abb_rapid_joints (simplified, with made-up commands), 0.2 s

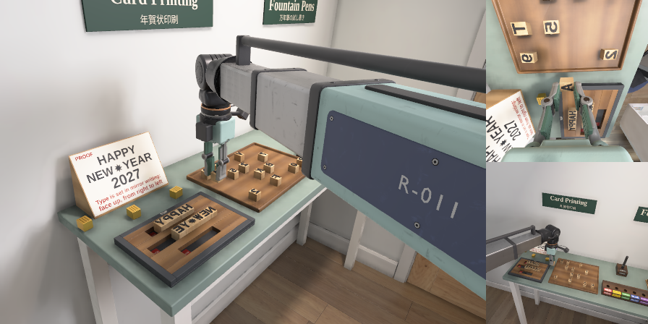R joints 72 87 123 123 0 -87 61, 264 -672 71, 0 -1 -100, -72 69 0, 23. Torso joints 665. Base. Camera 294 6 434, -12 -89 -44, -99 11 5
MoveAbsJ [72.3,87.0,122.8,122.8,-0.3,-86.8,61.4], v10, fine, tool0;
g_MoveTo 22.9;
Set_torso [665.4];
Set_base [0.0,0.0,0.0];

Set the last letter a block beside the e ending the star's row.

MoveAbsJ [68.0,86.8,99.7,99.7,0.1,-86.9,66.1], v500, fine, tool0;
g_MoveTo 0.0;
Set_base [0.1,-0.1,0.0];
